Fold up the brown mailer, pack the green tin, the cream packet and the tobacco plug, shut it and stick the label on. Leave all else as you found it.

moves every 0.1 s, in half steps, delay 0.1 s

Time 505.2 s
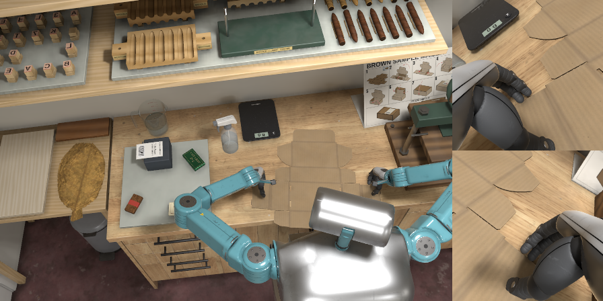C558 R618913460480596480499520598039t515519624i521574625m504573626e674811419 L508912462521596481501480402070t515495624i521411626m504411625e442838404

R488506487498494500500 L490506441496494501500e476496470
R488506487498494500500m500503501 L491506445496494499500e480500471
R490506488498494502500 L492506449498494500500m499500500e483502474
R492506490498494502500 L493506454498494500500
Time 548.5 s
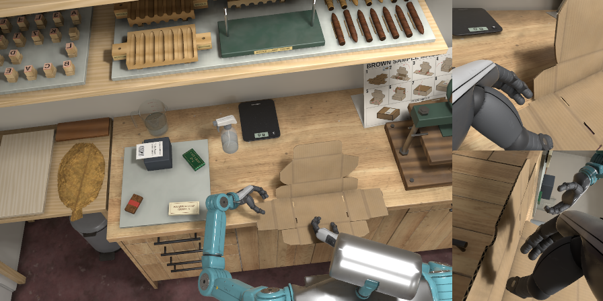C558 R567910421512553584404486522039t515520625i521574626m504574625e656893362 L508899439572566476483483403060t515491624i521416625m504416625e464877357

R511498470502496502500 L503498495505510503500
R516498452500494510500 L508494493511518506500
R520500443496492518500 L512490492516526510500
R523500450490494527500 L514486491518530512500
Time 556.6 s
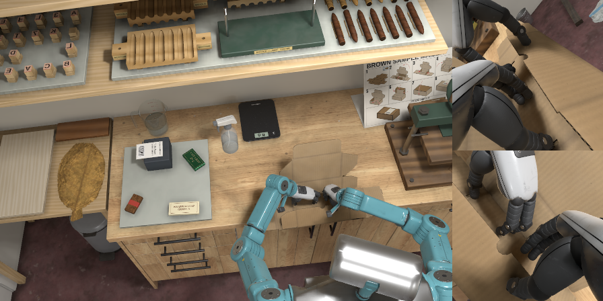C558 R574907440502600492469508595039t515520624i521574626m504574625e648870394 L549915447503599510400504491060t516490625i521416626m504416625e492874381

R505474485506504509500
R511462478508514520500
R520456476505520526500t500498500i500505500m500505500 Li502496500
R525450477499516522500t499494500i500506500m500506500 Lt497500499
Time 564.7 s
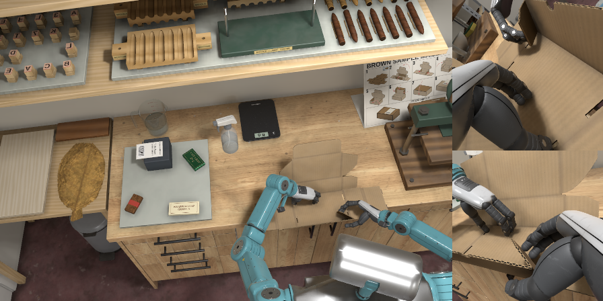C558 R586909426420557484481500598046t515517624i521578626m504578626e682875360 L550915447503599510400504492060t514492624i520416625m504416625e492874381

Ri500498500
hold
Ri500498500
hold
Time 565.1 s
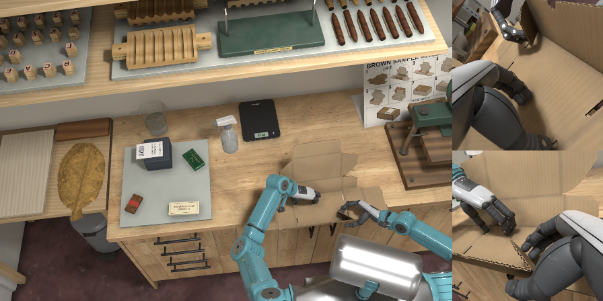C558 R586909426420557484481500598045t515517624i521577626m504577626e682875360 L550915447503599510400504492060t514492624i520416625m504416625e492874381

R502502502
R505502503
R509502504
R515502505
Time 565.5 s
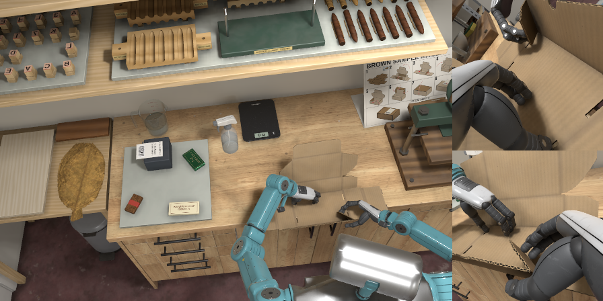C558 R587909426420557484481500598045t515517624i521576626m504577626e683874360 L550915447503599510400504492060t514492624i520416625m504416625e492874381

R521502507i500500499
R529502508
R533502509i500501500
R539502510
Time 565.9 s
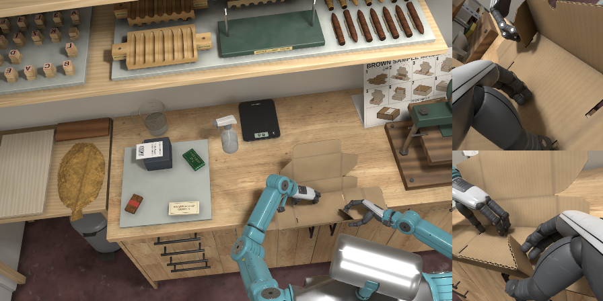C558 R593909427420557484481500598045t515517624i521576625m504577626e686870360 L550915447503599510400504492060t514492624i520416625m504416625e492874381

R545500512
R544500515t500495500i500504500m500505499
R534502522500502502500t500493500i500506500m500507499
R528502531499506504500t500494500m500506500
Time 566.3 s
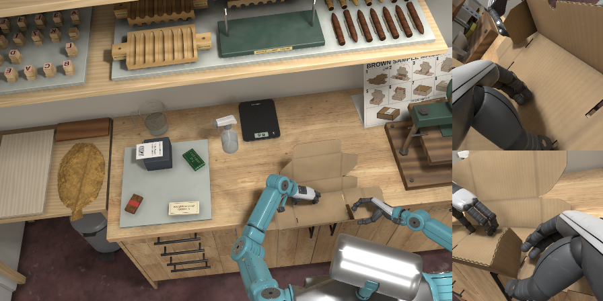C558 R601908429419557484481500598049t515515624i521579625m504579625e689867359 L550915447503599510400504492060t513492624i520416625m504416625e492874381

R537500549499510506500i500503500
R549498566500512508500
R555500577500514510500
R550500582500516510500 Li501500500m500501500
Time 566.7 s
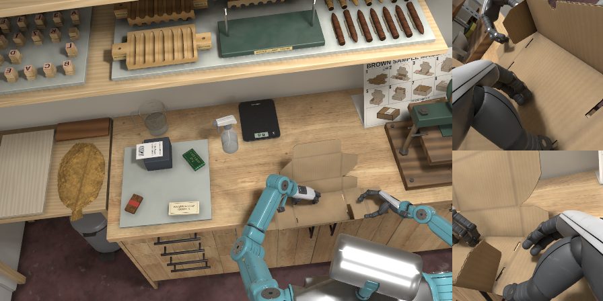C558 R609908440416553490488499599058t515510624i521583625m504584625e686871360 L550915447503599510400504492060t513492624i520416625m504416625e492874381

R536502589500516510500
R521502594500516510500e455520548
R510504596500516510500
R502504595500516510500
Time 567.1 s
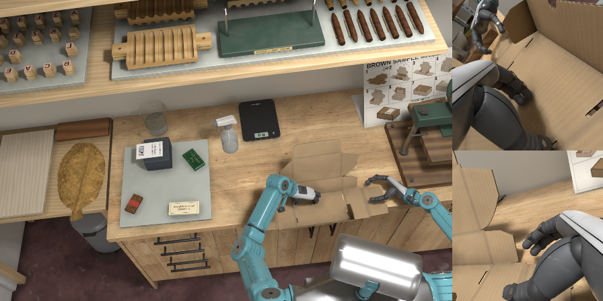C558 R616908459411546499499499600058t515510624i521583625m504584625e677875369 L550915447503599510400504492060t514492624i520416624m504417625e492873381

R493506592498516510500
R478506585498516508500
R459510569501516506500
R446510544501512504500
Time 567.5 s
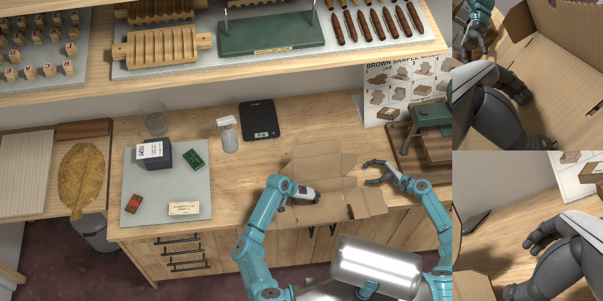C558 R613908477408539509509500600058t515510624i521583625m504584625e663877380 L550915447503599510400504492060t514492624i521416624m504417625e492873381

R442506514500508502500
R452504488
R474504468
R493502458e542502468
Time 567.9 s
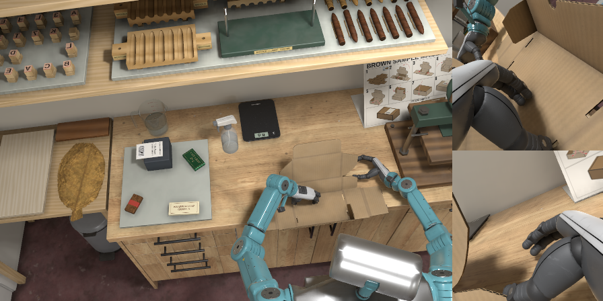C558 R602909479408538513514500599058t515510624i521583625m504584625e661879379 L550915447503599510400504492060t514492624i521416624m504417625e492873381

R500502453e546498467
R496502452e542496468
R490502453e534496473
R482500459e529492480
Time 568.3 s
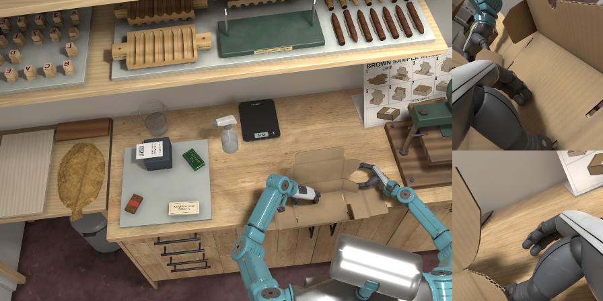C558 R601909467408538513514500599057t515512624i521583625m504584625e670878372 L550915447503599510400504492060t514492624i521416624m504417625e492873381

R475502466t500498500e522488492
R469502475e516484503
R467502483t500497500e511478517
R465500493t500504500i500495500m500495500e509462535
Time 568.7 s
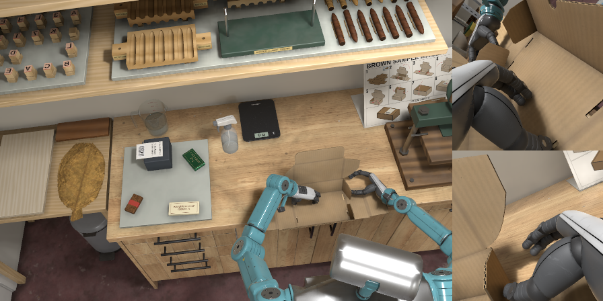C558 R596909462408538513514500599057t515512624i521583625m504584625e674875373 L550915447503599510400504492060t514492624i521416624m504417625e492873381

R462500504e503446554
R465498511t500505500i500495500m500495500e494446558
R472504508t500504500i500495500m500495500e490458547
R475504501t500504500i500495500m500495500e491472531
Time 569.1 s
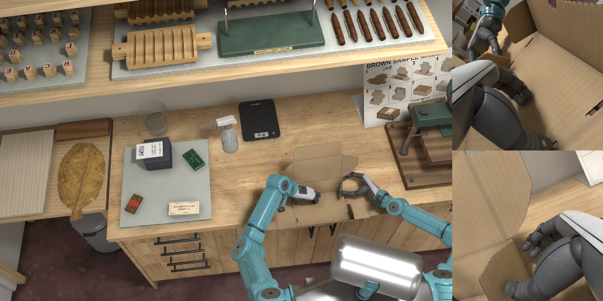C558 R589909462408537513514500599047t515516624i521578625m504578626e674865383 L550915447503599510400504492060t514492624i521416624m504417625e492873381

R480504490t500504500i500495500m500495500e496480520
R483502484t501504500i500495500m500495500e499484512
R489502483t500503500i500495500m500495500e503488507
R491502486t500503500i499500500m500495500e501492504
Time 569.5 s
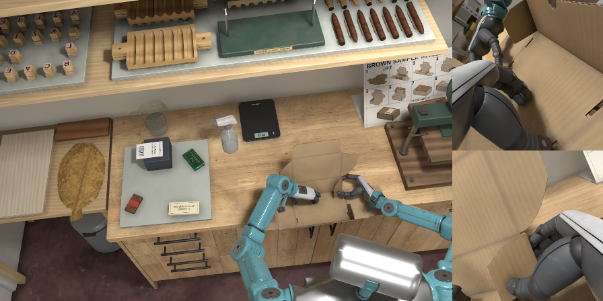C558 R585909459408537513514500599037t515521624i521573625m504572626e674861386 L550915447503599510400504492060t514492624i521416624m504417625e492873381

Rt500504500m500495500e500496502
Rt501501500i500498500m500499500
Rt502511498i500489498m500495498
Rt503521494i500483496m500491496
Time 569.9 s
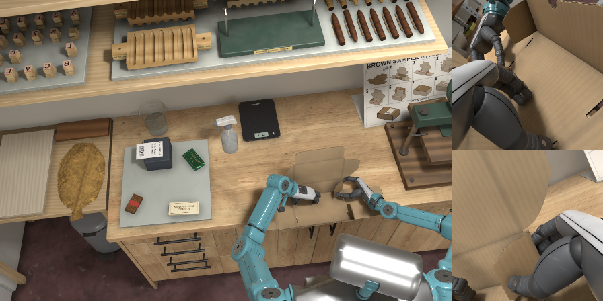C558 R585909458408538513514500599031t515524624i521571626m504569626e674861386 L550915447503599510400504492060t514492624i521416624m504417625e492873381

Rt503526492i500481495m500489496
Rt501517494 Lm500499500
R496502499t500510497i499484495m501489497
R495502497i499486495m501490497
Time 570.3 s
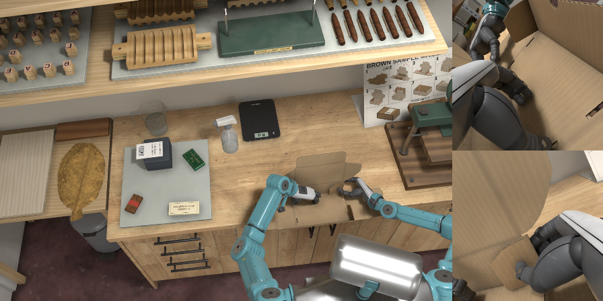C558 R585909458408538513514500599002t517544619i521560623m504561623e674861386 L550915447503599510400504492060t513492624i521416624m504417625e492873381

Rt500506498i499486495m501490497
R493502496t500508497i500486495m500490496
Rt500509497i500486495m500490496
R491504496t500510497i499485495m500489496
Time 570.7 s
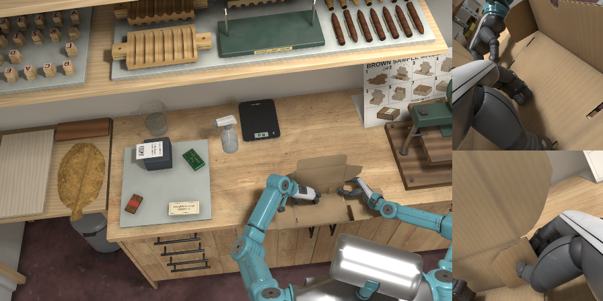C558 R585909458408538514515500599000t516543620i521558624m504559624e674860386 L550915447503600509400504493060t513492624i521417624m504417625e492873381

R490504498
R487504501
R487504503t501511496i500486494
R485504503
R485504503
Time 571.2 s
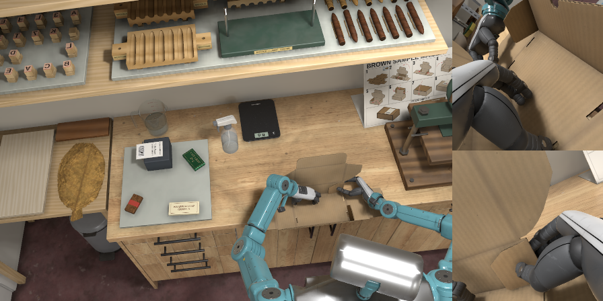C558 R585909459408538514515500599000t515542621i520557624m504557624e673861386 L550915447503600509400504493060t513492624i521417624m504417625e492873381

R485504505
hold
hold
hold
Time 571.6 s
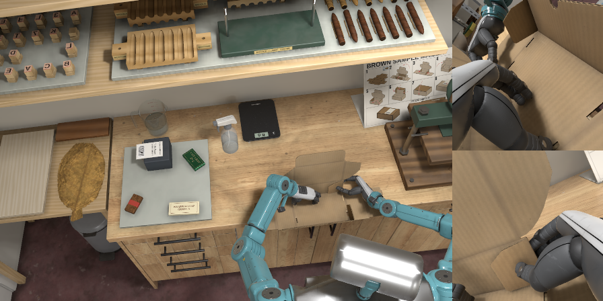C558 R584909460408538514515500599000t515542621i520557624m504557624e673861387 L550915447503599510400504492061t513493624i521417624m504417625e492873381

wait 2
Rt499511496
hold
Rt499510496m500492496
Rt500505498i500493497m500496498
Rt501500500i500501500m501500500
Rt500499500m501501500
Rt500498501i500501500m500501500
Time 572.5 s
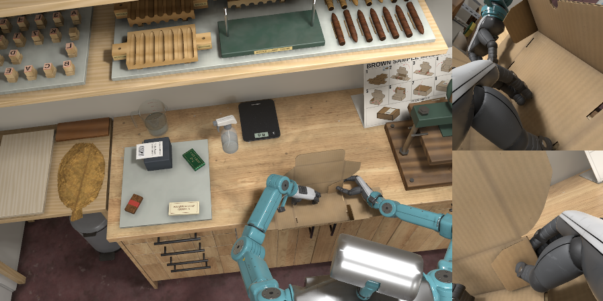C558 R584909460408538513514500599003t516541621i520560624m504559624e672861387 L550915447503599510400504492061t513493624i521417624m504417625e492873381

Rt500497500i500501499m500501499
Rt500496500i500502499m500503499
Rt500486502i500510500m500510500
Rt500476503i501518501m500518501
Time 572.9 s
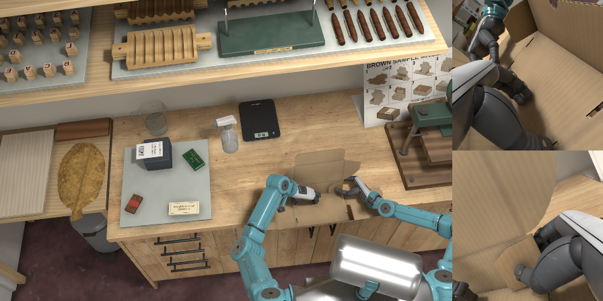C558 R583909459408538513514500599013t515535621i520564624m504563624e672861387 L550915447503599510400504492060t513492624i521417624m504417625e492873381

Rt500474502i501516501m500514501
Rt500479501i501507501
Rt500492501
Rt500503501
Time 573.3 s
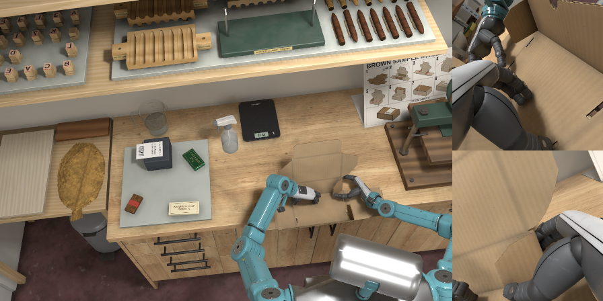C558 R583909459408538513514500599054t515509624i521578625m504577625e672861387 L550915447503599510400504492060t513492624i521417624m504417625e492873381

Rt500507500i500499500
R499502504t500507500m500500501
R503502505t500506500
R509502504i500497500m500499500
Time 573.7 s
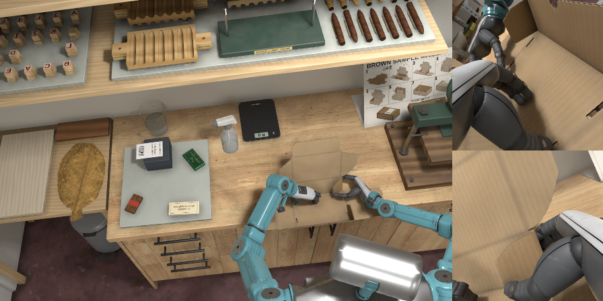C558 R583909460408538513514500599046t515516624i521577625m504577625e672861387 L550915447503599510400504492060t513492624i521417624m504417625e492873381

R518502502t500505499i500495499
R524502503t499500500i500501500
R530502504i500502500
R536502506
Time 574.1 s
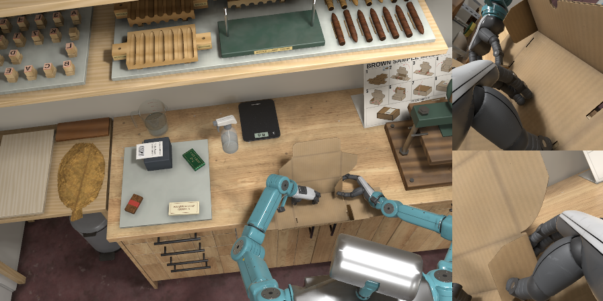C558 R588909460408538513514500599044t515518624i521576625m504576625e674862384 L550915447503599510400504492060t513492624i521417624m504417625e492873381

R540500504t500499500m500501500e519518469
R548502504t500501500m500500501e522506474
R557492500m500500501e534474487
R567472494500498502500t501507499i500496500m500498500e544442493
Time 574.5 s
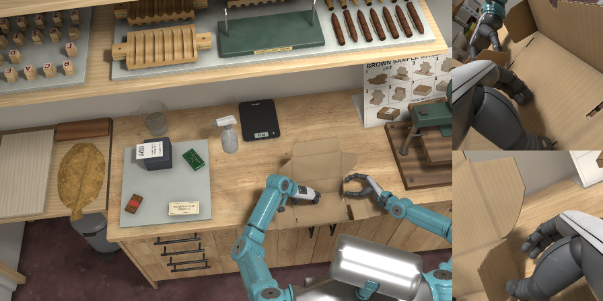C558 R598908460408538513514500599044t515518624i521577625m504577626e680862379 L550915447503599510400504492061t513492624i521417624m504417625e492873381

R551460490496494507500t500502500i500498500m500497499e537424508
R521460488492486517500t500504500i500497500m500497499
R496460489489480524500t500509498i500494499m500495499
R484458486486476526500t500502500i500498500m500499500
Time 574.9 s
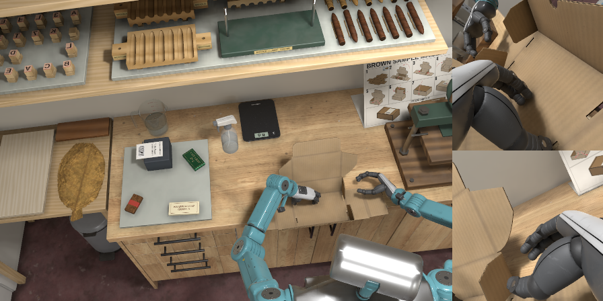C558 R604899457404528504505505600034t515524624i521572625m504573625e684847383 L550915447503599510400504492061t513492624i521417624m504417625e492873381

R476460487486476526500t500496500i500501500
R471464490486478526500t500494501
R455474488490484520500
R439486489494492509500
